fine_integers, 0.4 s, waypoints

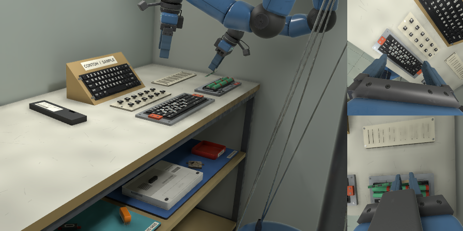R 452 -306 80, 45 1 -89, -1 -100 -1, 23. L 502 132 205, 12 -4 -99, 43 -90 9, 94. Base. Camera -15 1369 443, 33 -89 -32, -93 -37 7
45248,-30605,8005,-30444,197,-7243,2293,50165,13206,20525,29938,6894,1627,9400,0,0,0

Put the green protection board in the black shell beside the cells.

43325,-31959,5749,-30866,1977,-6317,1808,50220,13194,20500,29943,6895,1626,9400,12,-9,-1
